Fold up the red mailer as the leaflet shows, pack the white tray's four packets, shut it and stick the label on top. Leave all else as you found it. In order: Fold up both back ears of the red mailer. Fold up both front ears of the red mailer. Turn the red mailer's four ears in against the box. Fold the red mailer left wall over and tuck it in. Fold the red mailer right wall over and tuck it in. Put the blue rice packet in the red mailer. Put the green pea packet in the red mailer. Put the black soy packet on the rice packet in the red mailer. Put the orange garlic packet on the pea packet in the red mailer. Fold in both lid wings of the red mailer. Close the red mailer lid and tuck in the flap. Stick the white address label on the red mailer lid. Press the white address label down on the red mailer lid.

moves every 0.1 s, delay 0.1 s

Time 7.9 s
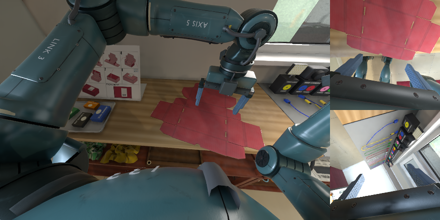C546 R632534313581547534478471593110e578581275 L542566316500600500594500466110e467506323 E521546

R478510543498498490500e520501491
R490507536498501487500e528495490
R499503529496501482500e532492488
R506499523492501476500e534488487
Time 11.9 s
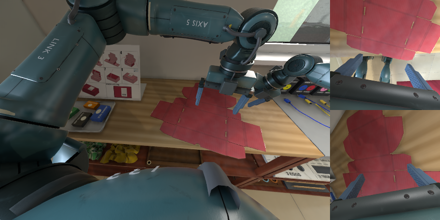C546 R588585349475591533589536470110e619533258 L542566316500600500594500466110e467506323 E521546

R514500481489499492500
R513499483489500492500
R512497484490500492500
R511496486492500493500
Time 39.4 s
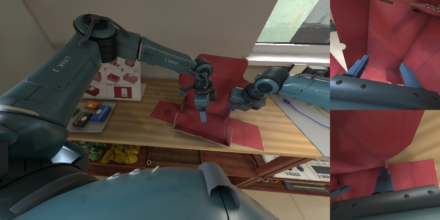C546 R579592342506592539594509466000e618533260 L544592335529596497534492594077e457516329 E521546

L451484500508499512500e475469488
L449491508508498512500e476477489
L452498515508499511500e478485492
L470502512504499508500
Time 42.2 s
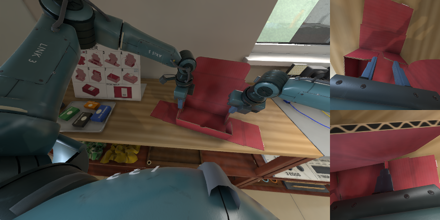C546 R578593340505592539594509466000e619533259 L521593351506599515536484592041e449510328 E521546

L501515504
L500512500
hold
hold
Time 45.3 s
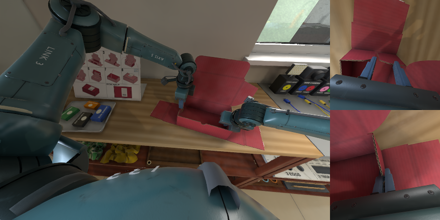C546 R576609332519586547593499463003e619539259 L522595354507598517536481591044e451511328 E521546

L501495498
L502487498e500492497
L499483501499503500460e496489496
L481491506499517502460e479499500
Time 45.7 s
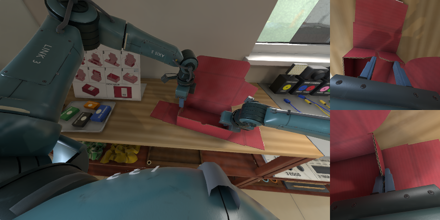C546 R576609332518586547593500464003e619539258 L522591353506598516537483591045e451510327 E521546

L462501511499533504460e462508502
L453507514498540505500e456512501
L453507514498542505500e458514499
L453507513498542505500e462514497
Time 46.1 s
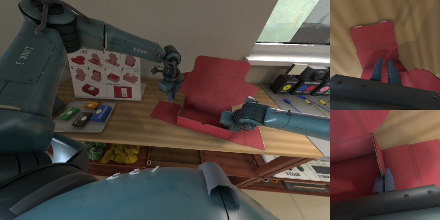C546 R576609332518586547593500464003e619539258 L506592358507599511575488565010e438512327 E521546

L453508513498542505500e466513495
L456514513498543505500e473514496
L461522512498543505500
L474535508498542506500
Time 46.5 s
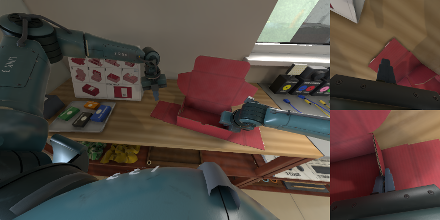C546 R576609332518586547593500464003e619539258 L487596363505600503600495508000e423518325 E521546

L488543504498539505500
L497536501499525503500
L500522500
L501510501
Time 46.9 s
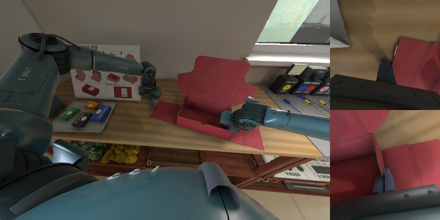C546 R576609332518586547593500464003e619539258 L481611364501600500593499464000e422527327 E521546

hold
L501506501500500500500
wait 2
L503504499
L506503497
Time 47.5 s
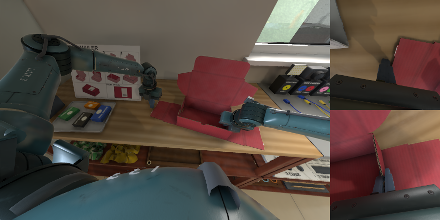C546 R576609332518586547593500464003e619539259 L481612365500600500593500464000e423527328 E521546

L508502496
L510502496
L508499497
L506495498
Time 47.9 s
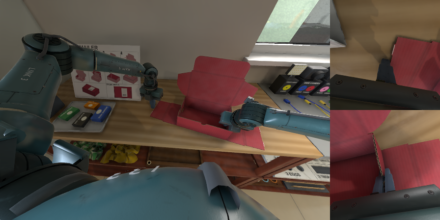C546 R576609332518586547593500464003e619539258 L483611364500600500593500464000e424527328 E521546

L505487499e502490499
L507480498e503488499
L512477496
L515478495
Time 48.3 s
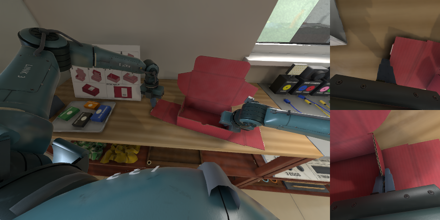C546 R576609332518586547593500464003e619539258 L484607363499600500593501464000e424524327 E521546

L519480493498500496500
L521483492497500493500
L523489492497500491500
L524497493497500491540
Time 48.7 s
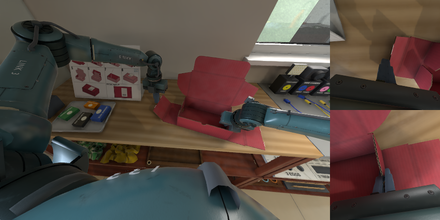C546 R576609332519586547593500464003e619539258 L490598361504600499593496464000e425521327 E521546

L519512502502499491500
L512524511507498491500
L507522509507499494500
L505513503504499497534
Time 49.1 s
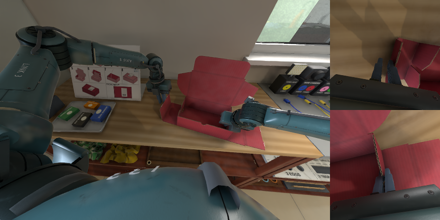C546 R577609332519586547593499463003e619539258 L497601361517599502592485465019e424524328 E521546

L507505499503499496500
L509497498503499493500
L510487498505498488500e484496493
L513481497507497483500
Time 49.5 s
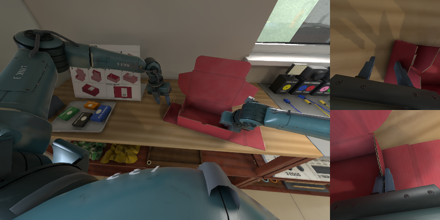C546 R577609332519586547593499463003e619539258 L499602361523597507592480465052e421525327 E521546

L517484495507496481500
L520489493506495481500
L524493492505494481500
L527497490505494482500
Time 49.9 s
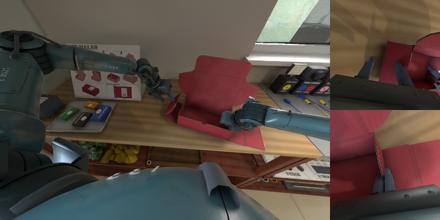C546 R577609332519586547593500463003e620539258 L505595359547586519586460468052e412525323 E521546

L530500488506496490500
L532502487508497500500
R500509500 L533501488510497510500
L529500490511497517488
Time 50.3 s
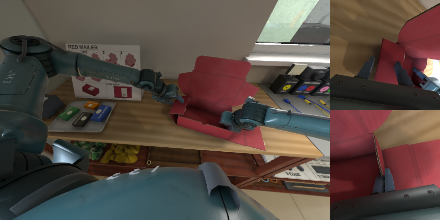C546 R577609332519586547593499464003e620539258 L518594354558576530581451469052e416527325 E521546

L517505495512498521500
L505513500511499521500e546486507
L497520505510500520500
L495524507509500519500
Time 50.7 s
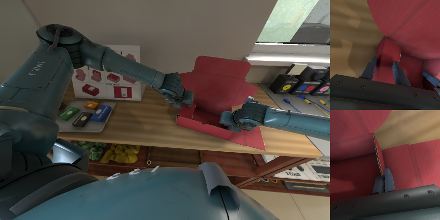C546 R577609332519586547593499463003e619539259 L525596351535582545592480465041e436522330 E521546

L494524506505499512500
L495522504
L498518503
L500514501
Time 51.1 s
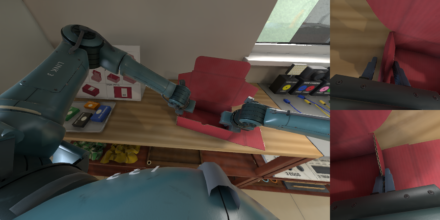C546 R576609332519586547593499463003e619539259 L523605353520583553593500464041e446524331 E521546

L501513500
L502516500
L502516500
hold
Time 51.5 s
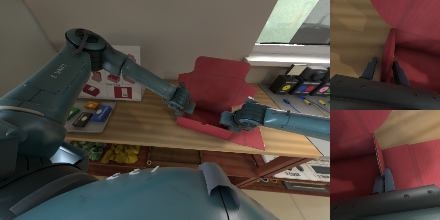C546 R577609332519586547593499463003e619539259 L524607353520583552593499464041e447526332 E521546

L500512502
L500510502502500500500
hold
hold
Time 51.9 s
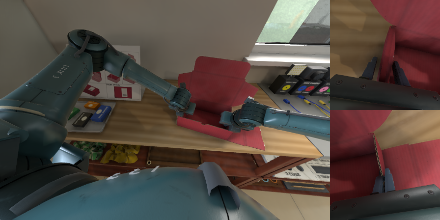C546 R577609332519586547593499463003e619539259 L524608353519584551593500464040e448526332 E521546

hold
L500509503502500499460
L501504503
L501500504502501499500
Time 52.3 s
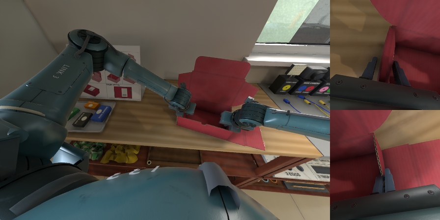C546 R577609332519586547593499463003e619539259 L524608353519584551593500464040e448526332 E521546

L498499506
L495499507
L496500506
hold
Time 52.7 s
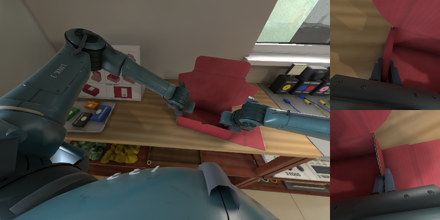C546 R577609332519586547593499463003e619539259 L523607353520584550593499464012e446525332 E521546

hold
L501501503
L501504503
L501506503
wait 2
L500509503503500502511
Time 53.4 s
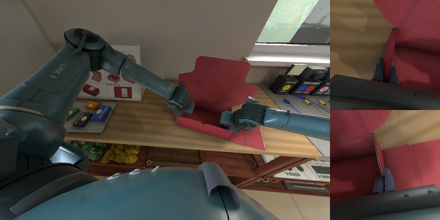C546 R577609332519586547593499463003e619539259 L523607354520584550593500464009e446525332 E521546

L499512504505500505500
L498516504506500508500
R500508500499499501513 L498517504505500509500
R501504500 L499518503504500506500
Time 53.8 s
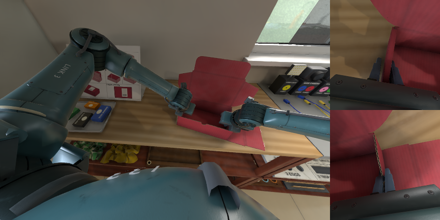C546 R577609332519586547593499463003e619539259 L522608354513583554593509463020e450525332 E521546

R502499499 L501517503503499502480
R500496501 L503512502500498494500
R502491503 L504507501498498488500
R503483507 L502506503500498492500
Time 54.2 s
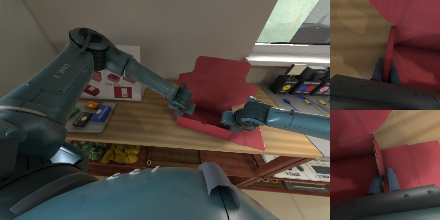C546 R577608331518587546593500464016e620539258 L523608353517584551593504463011e449525332 E521546

R504475511 L500506503
R505471513
R505470512e498483501
R503468508e498481500 Le503501500
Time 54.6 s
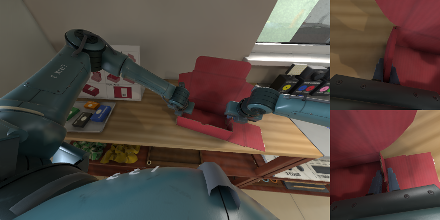C546 R579597335518587546593500464016e620534257 L523608353519585550593500463009e446526332 E521546

R504469502499500500484
R518484490495500502500
R534501480490500504500
R543510475487500505500
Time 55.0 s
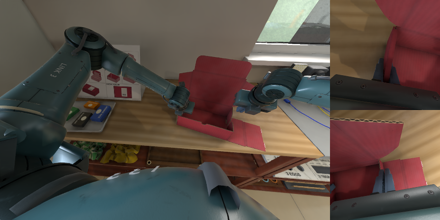C546 R584587333516589542593500464000e621528254 L523608353519585550593500464009e447525331 E521546

R544512473486500505500
R543511473487500504500e511502474
R543512474487500504500
R540517476487500505500
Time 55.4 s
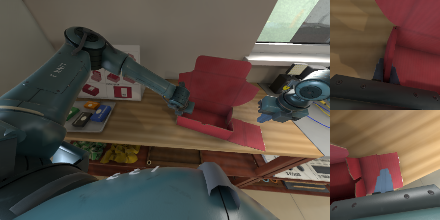C546 R603591322509597524593500464000e627530242 L523608353519585550593500464009e447525331 E521546

R534526479486500505500
R522537486486500505500
R510544492488500504500
R503537497492500502500e496511512
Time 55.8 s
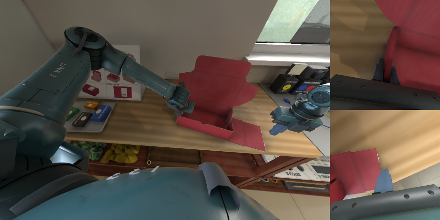C546 R615604314501600504593500464000e629534238 L523608353519585550593500464009e447525332 E521546

R500523500e497505508
R499510501
hold
hold
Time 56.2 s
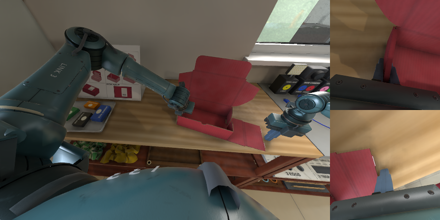C546 R615611313501600500593499464000e628537242 L523608353519584550593500464009e447525332 E521546

R496504500500501500500
R493503500500502500500
R490502501
R489502502 L500506503503500498500
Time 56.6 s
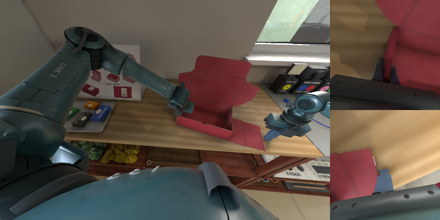C546 R614611313501600500593499462000e628537242 L523608353519585550593500464009e447524332 E521546

R492499503500500501500
R495495503
R496487503
R493480503
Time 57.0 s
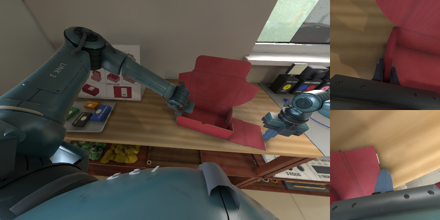C546 R612609313501600499593499462000e627536243 L523608353519585550593500464009e446524331 E521546

R489477505
R486478506
R482480508502499504500
R479484509503499508500
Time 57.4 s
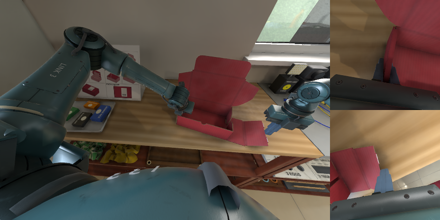C546 R609600315501600500592499462000e627534243 L523608354519585550593500464009e446525332 E521546

R477490510503499509500e499497502
R477498511504500508540
R488513514508501505500
R501524516512501502500
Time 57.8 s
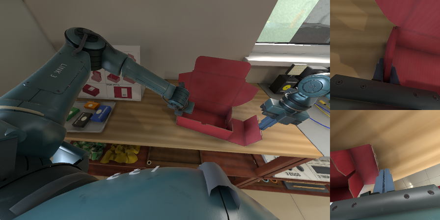C546 R601597319490599506592511462006e627533244 L523608353519585550593500464009e447525332 E521546

R504522511510501500500
R500512505505501499532
R495504504504501501500
R492496505507501503500
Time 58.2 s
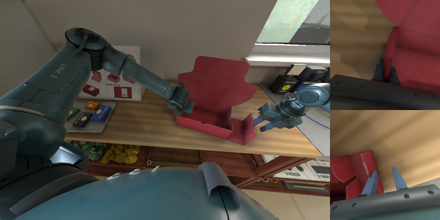C546 R602602322490598517591516462041e628536242 L523608354519585550594500465009e447525332 E521546

R489488506513502505500
R488482506516503507500
R485484507518504509500
R481488509518505510500
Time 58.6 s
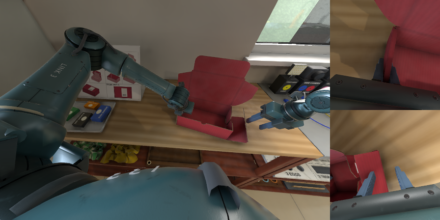C546 R597597324482592536588531464051e630537235 L523608354519585550593500464009e447525332 E521546

R477493511517505511500e503505486
R474497511516505510500e501504492
R471500512511505503500
R468502512506504495500
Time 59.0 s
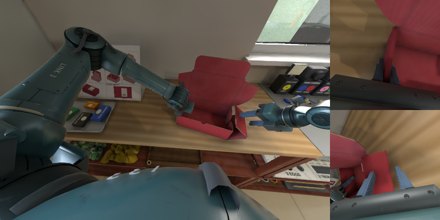C546 R587594328475577559580551468051e631539228 L523608354519585550593500464009e446525332 E521546

R467501513500503486500
R471501512496502480489
R483506508495501477500
R497513503494501477500
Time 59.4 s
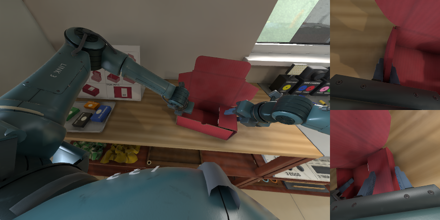C546 R574594333494580559588532465045e628538243 L523608354520585550593500463009e447525331 E521546

R505520501493501478500e484496531
R509524501494501480497e485499527
R509524500496500488500e491504515
R507523500498500496500
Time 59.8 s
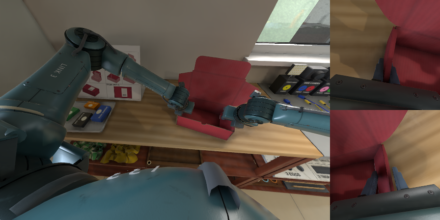C546 R576602333520582553593502463038e621537256 L523609354520585550593500464009e447525331 E521546

R504519500
R501516500
R500513500
R499516501499501500503
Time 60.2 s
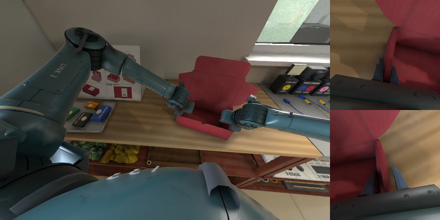C546 R576606334521582553593501463038e620540258 L523608354520585550593500464009e447525332 E521546

R499516501
R500514501500500499500
hold
hold
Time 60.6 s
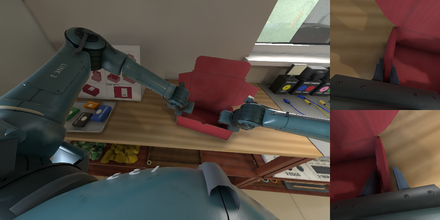C546 R576608334520584551593500463041e619540259 L523608354520585550593500464009e447525332 E521546

R502510501
hold
hold
R503505501501501499460
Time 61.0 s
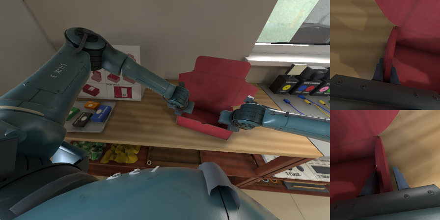C546 R576608334520584551593500463041e619540259 L523608354520585550593500464009e447525332 E521546

R504500502
R506499501502500499500
R509499500
R508501500
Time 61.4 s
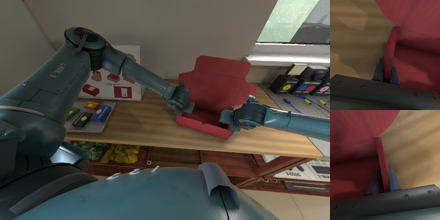C546 R576607333520584551593500463017e619540258 L523608354520584550593500464009e447525332 E521546

hold
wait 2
R503505502
R503507502
R503508502
